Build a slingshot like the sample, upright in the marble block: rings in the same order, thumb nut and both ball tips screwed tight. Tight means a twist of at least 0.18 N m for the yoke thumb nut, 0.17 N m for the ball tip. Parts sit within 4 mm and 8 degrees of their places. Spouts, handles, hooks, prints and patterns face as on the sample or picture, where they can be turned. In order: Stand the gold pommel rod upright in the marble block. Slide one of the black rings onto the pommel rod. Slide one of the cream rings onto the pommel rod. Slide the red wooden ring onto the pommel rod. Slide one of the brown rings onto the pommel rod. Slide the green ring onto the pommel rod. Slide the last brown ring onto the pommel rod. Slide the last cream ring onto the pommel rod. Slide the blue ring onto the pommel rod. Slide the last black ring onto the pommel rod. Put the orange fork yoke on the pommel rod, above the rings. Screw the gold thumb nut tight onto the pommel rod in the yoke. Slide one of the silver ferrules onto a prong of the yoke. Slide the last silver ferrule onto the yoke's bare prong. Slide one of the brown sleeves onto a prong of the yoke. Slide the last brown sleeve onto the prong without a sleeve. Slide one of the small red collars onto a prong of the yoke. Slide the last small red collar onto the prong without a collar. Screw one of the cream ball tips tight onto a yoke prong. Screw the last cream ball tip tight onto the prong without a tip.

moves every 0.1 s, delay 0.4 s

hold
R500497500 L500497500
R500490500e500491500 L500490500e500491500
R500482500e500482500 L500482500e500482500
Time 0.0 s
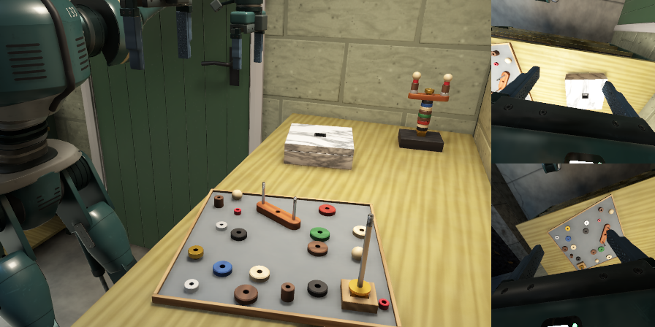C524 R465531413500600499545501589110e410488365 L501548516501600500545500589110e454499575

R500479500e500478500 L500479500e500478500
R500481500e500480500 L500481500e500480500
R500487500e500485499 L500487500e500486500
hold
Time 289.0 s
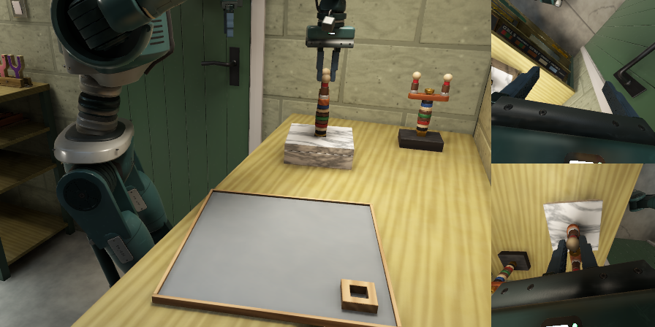C524 R550557506500600499401500513022e503486451 L485538600501600500489500599110e418488634

R500500500500500500508
hold
hold
R500500500500496500500
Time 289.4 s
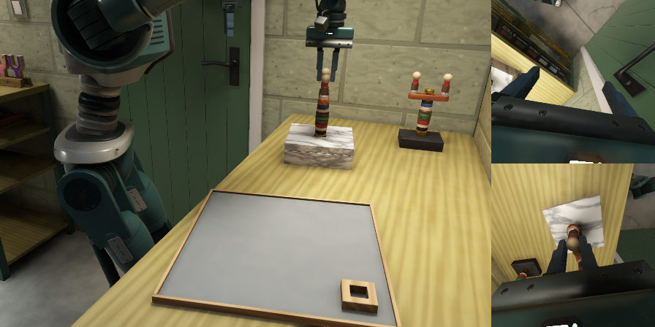C524 R550557506500600499403500523023e502485452 L485538600501600500489500599110e418488635

R500500500500477500500
R500500500500457500500
R501500499500447500500
R500501500500446500500
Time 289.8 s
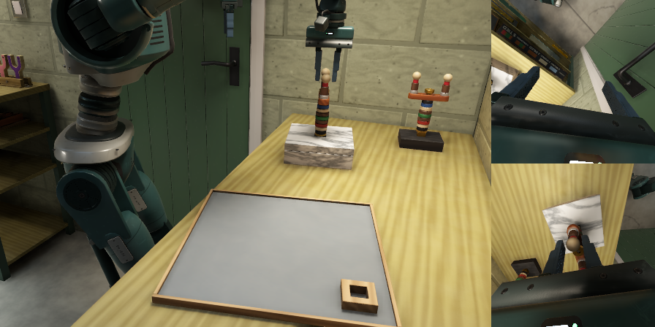C524 R550557506500600499402500522030e502485452 L485538600501600500489500599110e418488635

R500500500500446500500
R500500500500445500500
R500500500500445499500
R500501500500445499500
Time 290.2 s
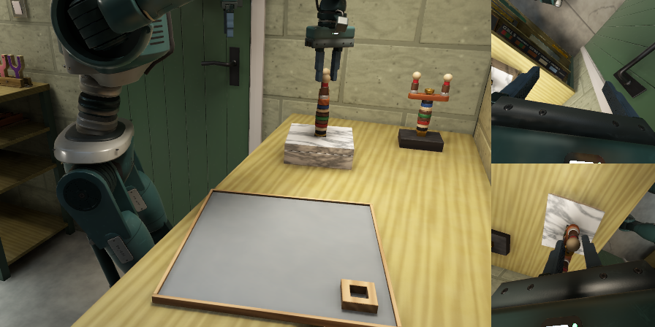C524 R550557506500600500408499461030e504488450 L485538600501600500489500599110e418488634

R500500500500445500500
R500500500499444500500e501504499
R500500500500445500500
R500500500500449500470
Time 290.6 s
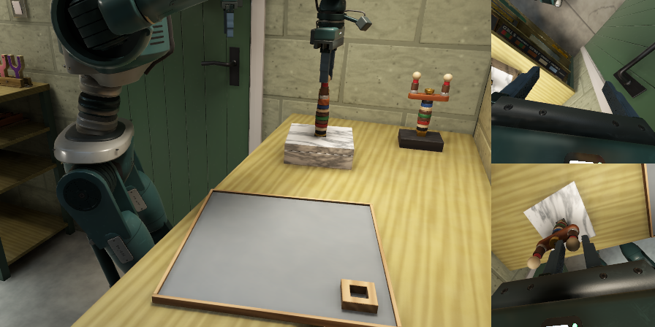C524 R550557506500600499466500406030e505492448 L485538600501600500489500599110e418488635

R500500500500468500500
R500500500500488500500
hold
R500500500500503500500
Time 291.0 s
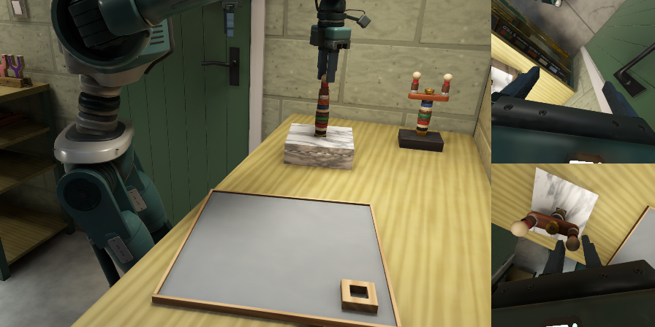C524 R550557506500600499545499411030e506494447 L485538600501600500489500599110e418488635

R500500500500521500500
R500500500500541500500
R500500500500550500500
R500500500500552500500
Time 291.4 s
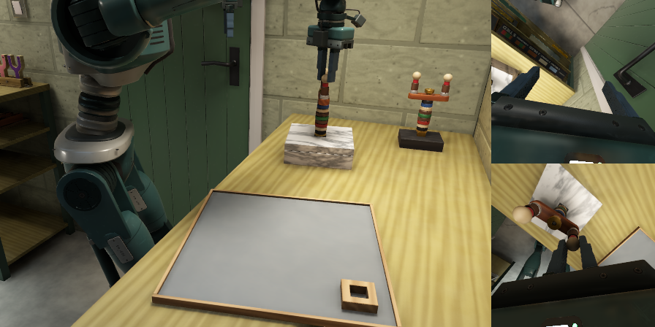C524 R550557506500600499561499421022e506495447 L485538600501600500489500599110e418488635

R500500500500552500500e497491504
R500500500500552500500
R500500500500551500500
R500500500500552500500
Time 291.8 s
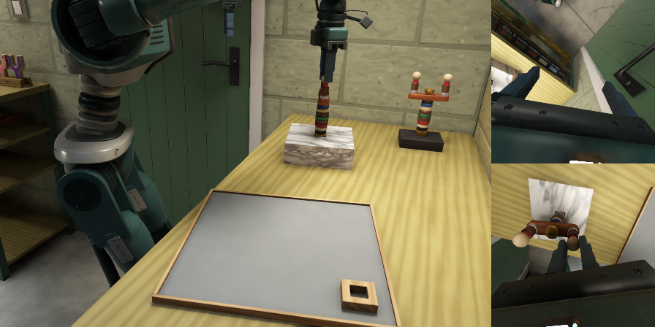C524 R550557506500600499507499400022e506494447 L485538600501600500489500599110e418488635

R500500500500552500500
R500500500500552500500
R500500500500552500500
R501500500499548500500
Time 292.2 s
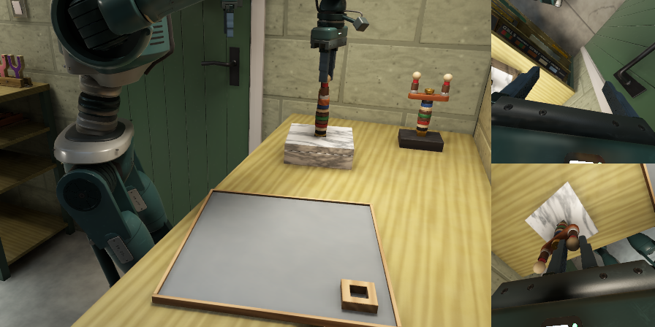C524 R550557506499600499435499424022e505491449 L485538600501600500489500599110e418488634

R501500500499531500500
R500500500500512499500
hold
hold
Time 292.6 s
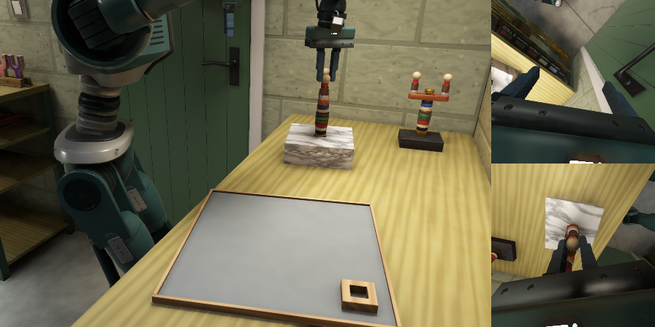C524 R550557506499600500400499490022e504488450 L485538600501600500489500599110e418488634

R501500499500507500500
R501500500500512500500
R500500500500509500500
R500500500
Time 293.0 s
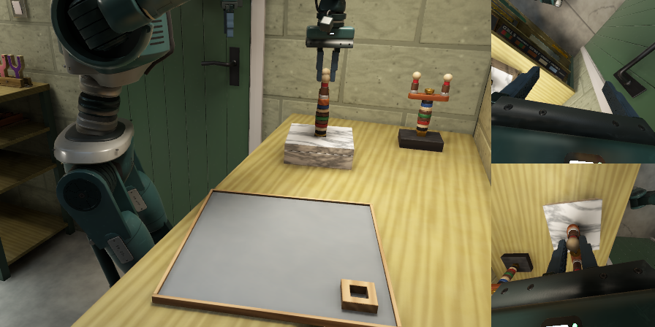C524 R550557506500600499400500508022e503487451 L485538600501600500489500599110e418488634

hold
hold
R500500500500501500511
hold
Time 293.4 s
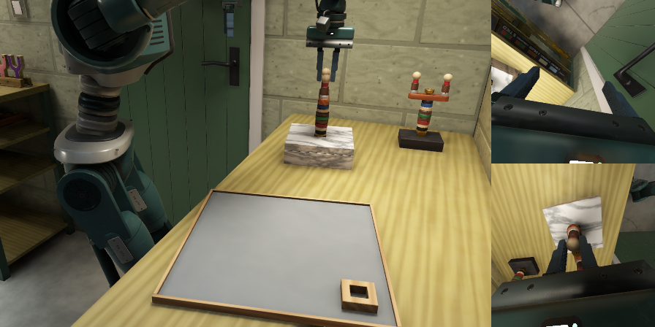C524 R550557506500600499402500519022e503486451 L485538600501600500489500599110e418488634

hold
hold
R500500500
hold
hold
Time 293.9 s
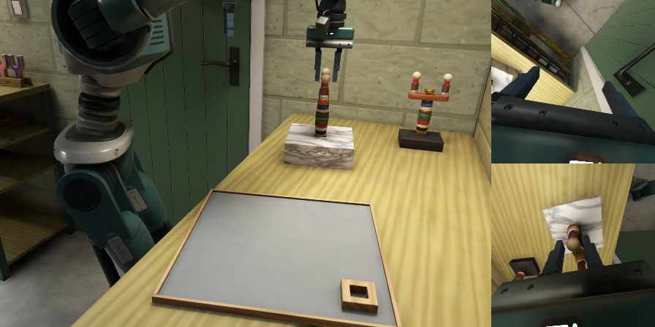C524 R550557506500600499402500520033e503486451 L485538600501600500489500599110e418488634

R500491500
R499481500e495489502
R496470498
R489466494
R478471488
R468481484
R466489482
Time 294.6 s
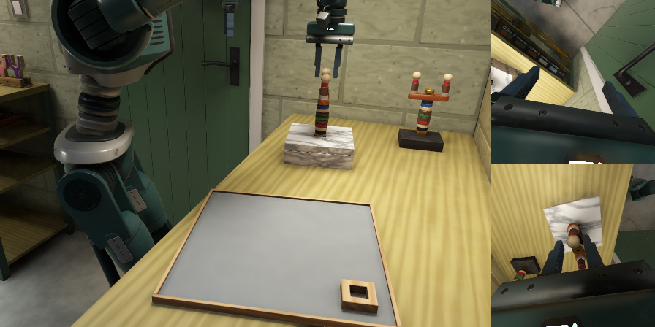C524 R550553506500600499402500520033e502484451 L486538600501600500489500599110e418488634

R469494484
R476498488
R484499492
R493499496
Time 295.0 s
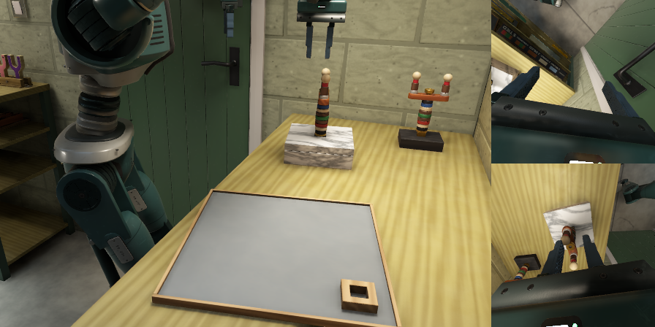C524 R541541502500600500402500520033e497475443 L485538600501600500489500599110e418488634

R498500499
hold
hold
hold
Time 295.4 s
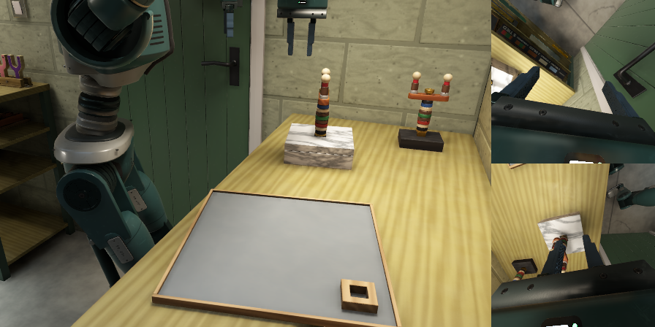C524 R530540497500600500402500520033e492470435 L485538600501600500489500599110e418488634

hold
hold
hold
hold
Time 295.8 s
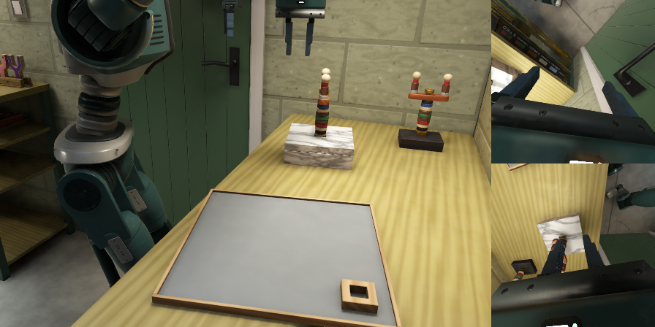C524 R530540496500600499402500520033e492470434 L485538600501600500489500599110e418488634

hold
hold
hold
hold
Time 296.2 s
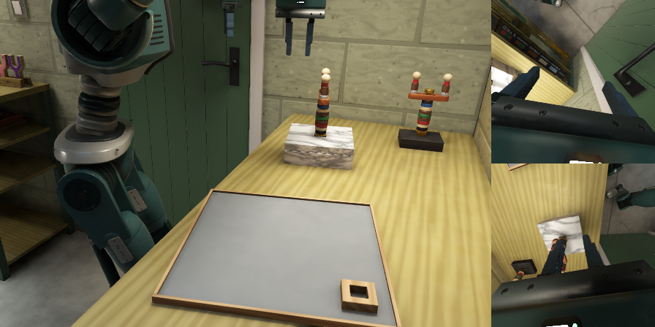C524 R530540496500600499402500520033e492470434 L485538600501600500489500599110e418488634

hold
hold
hold
hold
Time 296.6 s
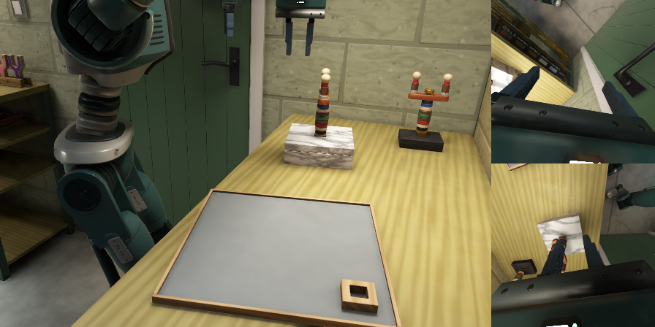C524 R530540496500600499402500520033e492470434 L485538600501600500489500599110e418488634

done
